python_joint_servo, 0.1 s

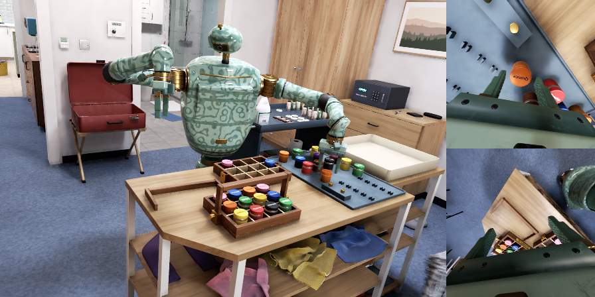R joints 112 65 -79 110 140 -126 18, 471 -330 273, 20 1 -98, -93 31 -19, 110. L joints 87 58 -84 85 117 -104 21, 532 387 68, -1 0 -100, -62 -78 1, 60. Torso joints 296. Base. Camera 1723 -439 617, -90 26 -35, 24 97 10
right.servo_j([1.958, 1.139, -1.385, 1.922, 2.439, -2.196, 0.311])
right.gripper.move(0.110)
left.servo_j([1.525, 1.007, -1.462, 1.476, 2.046, -1.823, 0.370])
left.gripper.move(0.060)
torso.move(0.296)
base.move(0.000, 0.000, 0.000)

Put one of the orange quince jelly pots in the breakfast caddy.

left.servo_j([1.493, 1.000, -1.459, 1.468, 2.012, -1.783, 0.352])
